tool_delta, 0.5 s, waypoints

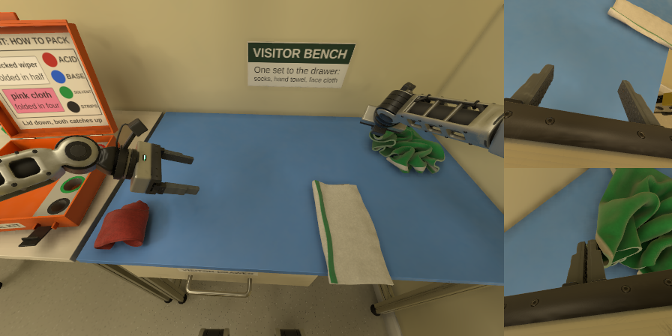R 418 406 553, 36 72 60, 87 -1 -50, 2. L -150 371 315, 79 56 26, 31 0 -95, 90. Base. Head 0 48. Camera 1294, 0 74 67, 100 0 0

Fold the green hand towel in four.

R569482396510495485502 L500500500 B500500500
